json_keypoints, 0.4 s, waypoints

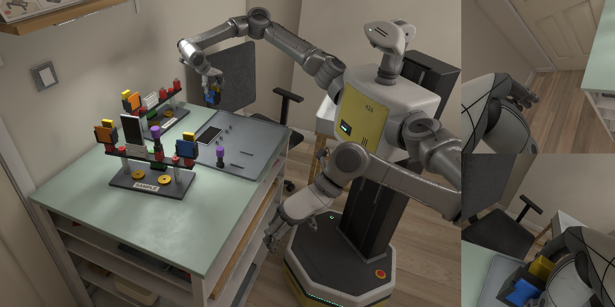R 494 -521 179, 0 2 -100, -92 -40 0, 42, tips 14 22 134, 26 80 135, 7 80 135, -11 46 60. L 604 339 233, 0 0 -100, -100 0 0, 104, tips 9 10 133, 25 -112 135, 6 -113 135, -11 -113 131. Base. Camera 936 763 872, -30 -73 -61, -93 38 0
{"right": {"points": [494.7, -523.2, 298.7, 522.6, -508.6, 178.8, 465.7, -533.5, 178.6], "thumb": [13.8, 21.6, 133.8], "index": [26.4, 79.8, 135.3], "middle": [7.5, 80.1, 134.9], "ring": [-11.1, 46.3, 60.2]}, "left": {"points": [604.0, 338.8, 352.7, 541.9, 339.0, 232.8, 665.6, 339.1, 232.6], "thumb": [8.8, 9.9, 133.1], "index": [24.9, -112.4, 134.9], "middle": [6.5, -112.6, 135.3], "ring": [-11.3, -113.2, 131.3]}, "base": [0.0, 0.0, 0.000]}

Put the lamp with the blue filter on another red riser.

{"right": {"points": [530.5, -593.0, 329.2, 543.4, -573.4, 209.2, 517.1, -612.9, 209.3], "thumb": [12.8, 50.6, 125.8], "index": [24.5, 65.4, 132.3], "middle": [6.7, 66.1, 130.0], "ring": [-11.0, 45.9, 60.3]}, "left": {"points": [604.1, 338.6, 352.9, 541.9, 338.7, 233.1, 665.6, 338.8, 232.7]}, "base": [-0.1, 0.0, 0.000]}
